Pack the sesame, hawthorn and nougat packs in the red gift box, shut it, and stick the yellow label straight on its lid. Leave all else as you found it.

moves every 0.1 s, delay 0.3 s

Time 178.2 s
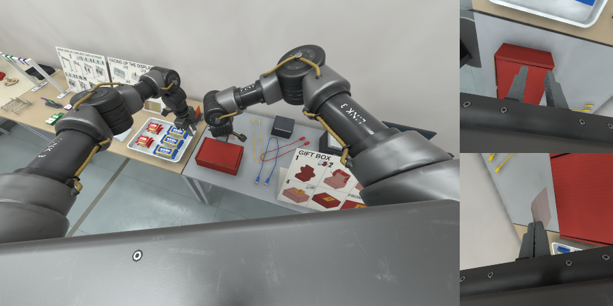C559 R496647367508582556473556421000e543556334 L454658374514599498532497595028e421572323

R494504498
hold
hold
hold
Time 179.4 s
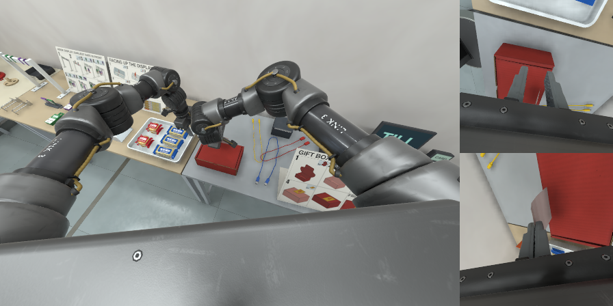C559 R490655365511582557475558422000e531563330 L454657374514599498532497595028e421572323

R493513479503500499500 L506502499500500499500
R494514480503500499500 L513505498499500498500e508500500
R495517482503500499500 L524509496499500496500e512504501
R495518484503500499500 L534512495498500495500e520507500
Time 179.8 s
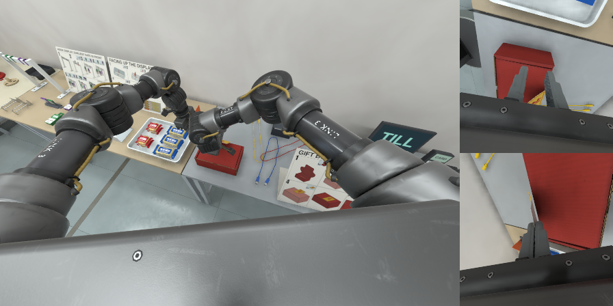C559 R488660359512580559476560424000e527568327 L455658374515599498532497595023e421572323

R496521485504500499500 L542515494498499493500e524512499
R496521487504500499500 L545516493498499493500
R497522489503500499500 L545517492498499493500
R497521492503500499500 L545518492498500494500
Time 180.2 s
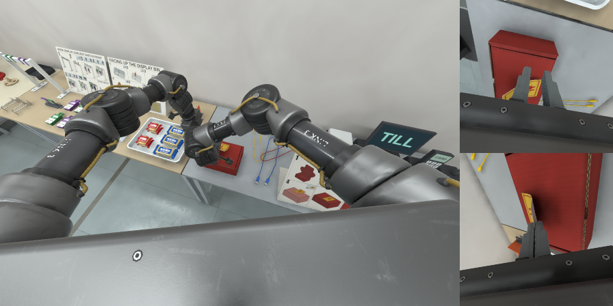C559 R485666352513577562476563426000e522575323 L466662373521598496532497595019e428574323

R499517494e497519491 L541518491499500495500
R500512496e501516494 L537517490499500496500
R501506498 L529517490
L522518492
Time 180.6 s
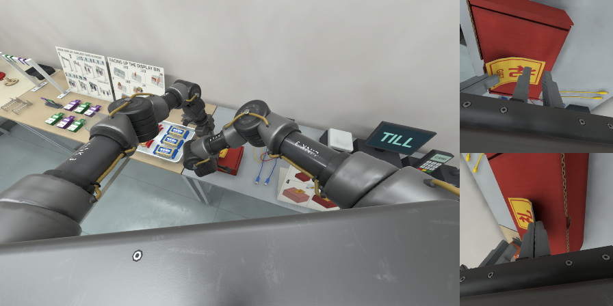C559 R485674349514575565477566429000e519581319 L481668370528596494531497595019e438578322

L514518494
L507516495
R500500500501500500500 L502512498
L500509499
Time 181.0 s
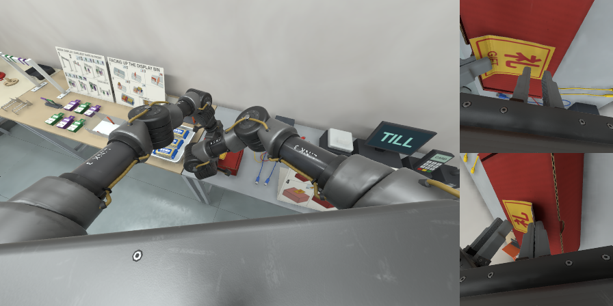C559 R484676348514574565477567429000e519585318 L492675366531595493531497595019e450584319

hold
hold
hold
R500500500499500500514
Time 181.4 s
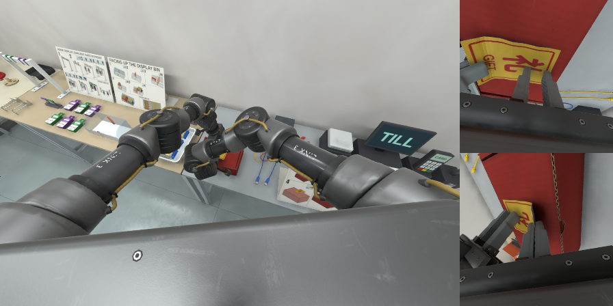C559 R485676349514574566477567430000e519585318 L492678366531595493531497595019e454585318

hold
hold
hold
hold
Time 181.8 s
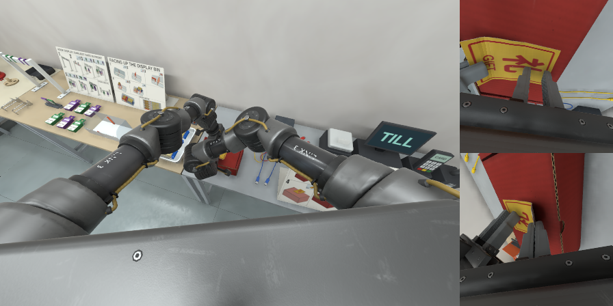C559 R485676349514574566478567429011e519585318 L492678366531595493531497595019e454585318

R499500500
R499500498e502506498
R498499493e502509497 Le496500500
R498499489e501509496 L500502500500500500505
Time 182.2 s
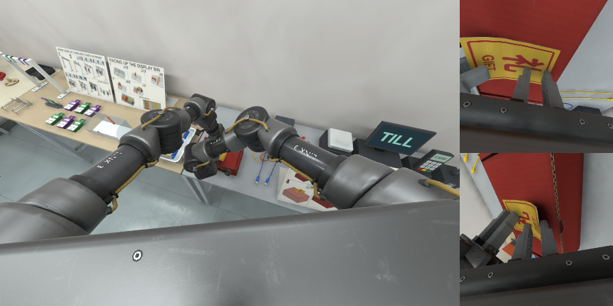C559 R484676348514574566478567429014e519585318 L492678366531595493531497595019e454585318

R498497485499500501500e498504497 L500498499
R501494481497500501536e494491501 L500494497
R510489478494500502500e499477510 L497491488
R520484476490500503500e508467518 L493491478
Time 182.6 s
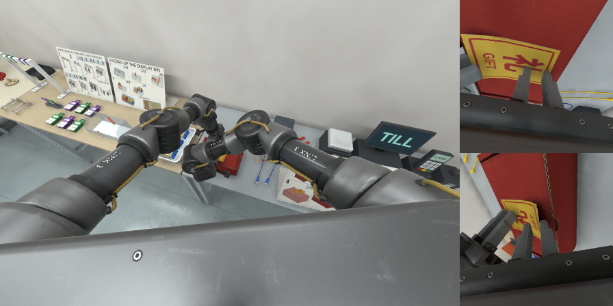C559 R483675345514575565477566429014e519588317 L492678365530595493531497595024e452585318

R533479475486501504500e523456528 L489496471e444515497
R540476474482501505500e532448531 L491502473
R543476476482501505500e540452530 L495509481
R538478479483500504500e542461524 L499512491
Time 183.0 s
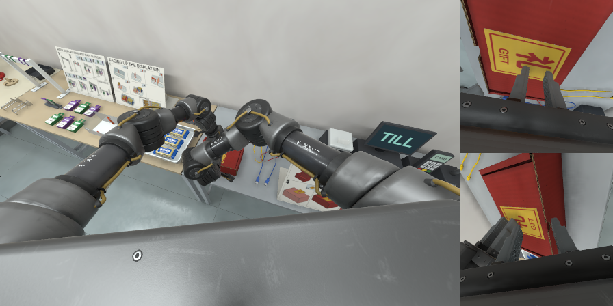C559 R488671337511580559475559423050e520581320 L491676360530595493531497595024e439586319

R529484484487500503500e532469516 L501510497
R520488489491500502500e522476510 L500504499
R510494494495500501500 L499497499
R503498498 L499493498
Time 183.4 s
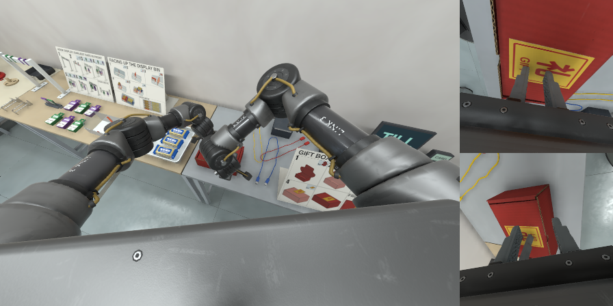C559 R503662327505592539472538412050e536561332 L488679354530595493531497595024e428591317

L498492494
L497496488
L496504488
L497510492
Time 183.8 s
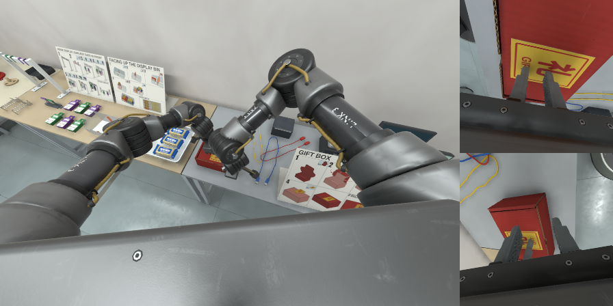C559 R506660326504594535471534411050e539558333 L488677353530595493531497595024e427591317

hold
L500505499
hold
hold
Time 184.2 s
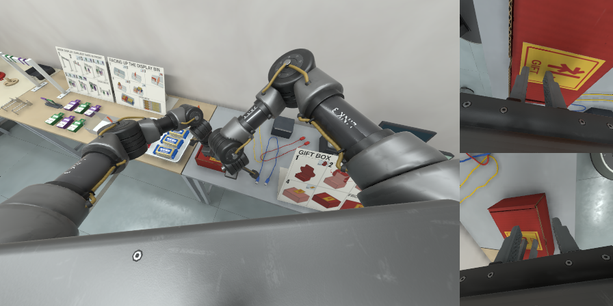C559 R506660326504594535471534411050e539558333 L487679350531595493531497595024e424593316

L501499500
L500494500
L497487502500500501500
L491480506501500503526
L483476511501500505500
L474474517501500507500
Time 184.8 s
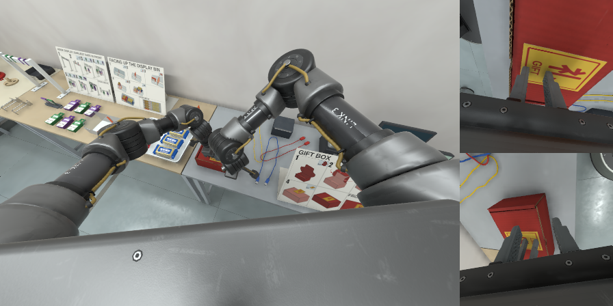C559 R506660326504594535471534411050e539558333 L487678349530595493531497595024e423592316

L464475522501500509500
L458477527502500511500e498466512
L458480526502500512500e501467511
L464483523502500510500e504469511
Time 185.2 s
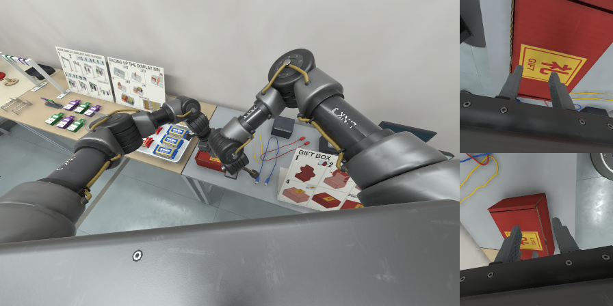C559 R506660326504594535471534411050e539558333 L480669354524597495531498595050e421584319

L473488517501500508500e505477507
L481491512501500505500
L490496506500500503500
hold
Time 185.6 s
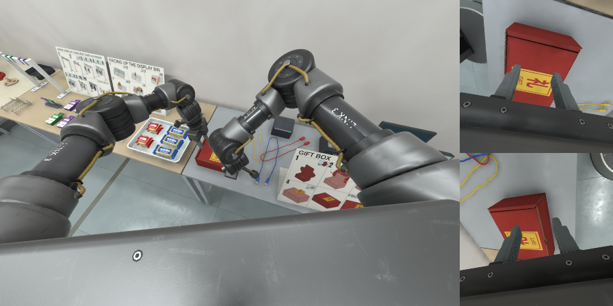C559 R506660326504594535471534411050e539558333 L465662364510599497531499595050e421573323

L500500500
hold
hold
hold
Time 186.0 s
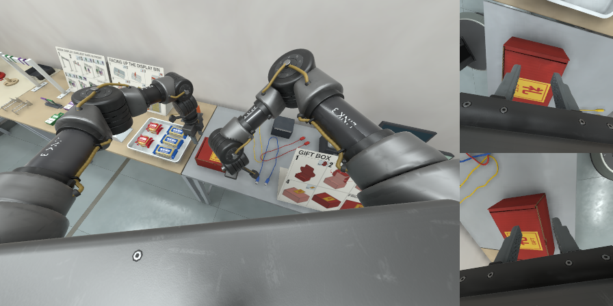C559 R506660326504594535471534411050e539558333 L461660366507600497531500595050e422571323

hold
hold
hold
hold
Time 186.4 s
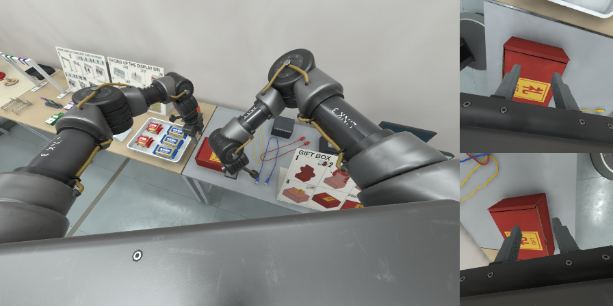C559 R506660326504594535471534411050e539558333 L461660366507600497531500595050e422571323

hold
hold
hold
hold
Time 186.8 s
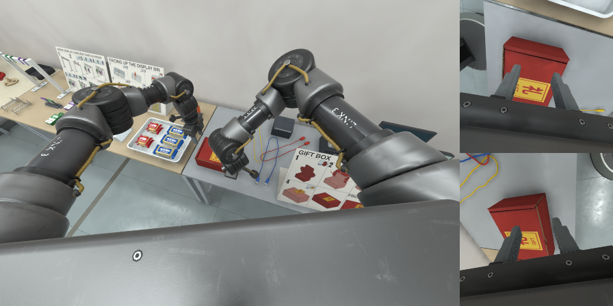C559 R506660326504594535471534411050e539558333 L461660366507600497531500595050e422571323

hold
hold
hold
hold
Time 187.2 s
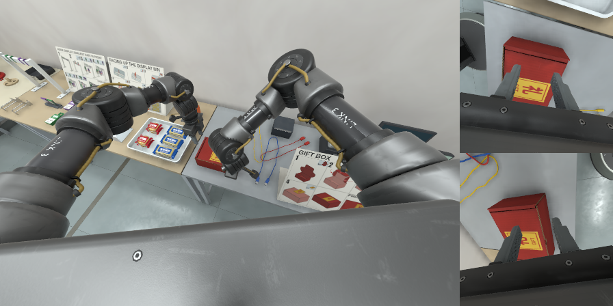C559 R506660326504594535471534411050e539558333 L461660366507600497531500595050e422571323

done
